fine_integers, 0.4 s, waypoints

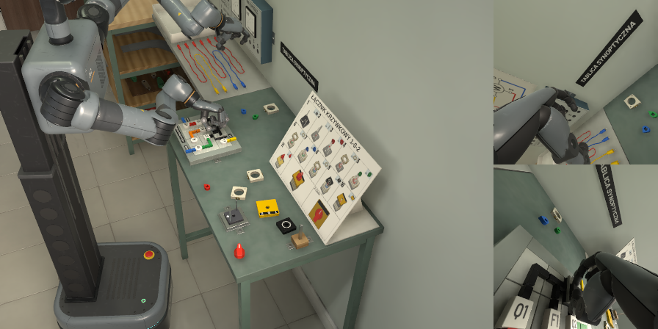R 479 156 37, 20 -41 -89, 98 6 20, 0, tips 17 36 107, 25 57 109, 6 45 67, -13 41 59. L 539 329 292, -9 33 -94, -86 -50 -10, 38, tips 17 -9 116, 27 -84 117, 6 -43 74, -13 -40 67. Camera 539 -1415 1292, 2 74 -67, 100 -4 -1
47938,15574,3726,18881,19119,-2090,0,1703,3627,10719,2488,5740,10892,560,4466,6681,-1335,4128,5942,53916,32886,29195,-25036,14063,3479,3850,1677,-872,11582,2717,-8394,11665,560,-4348,7441,-1309,-4008,6675

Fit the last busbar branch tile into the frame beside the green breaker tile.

47967,15594,2884,18885,19133,-2083,20,1774,3890,10620,2487,5471,10736,560,4465,6692,-1350,4135,5911,53905,32888,29194,-25035,14062,3478,3850,1685,-861,11582,2687,-8392,11669,560,-4349,7452,-1319,-4004,6605
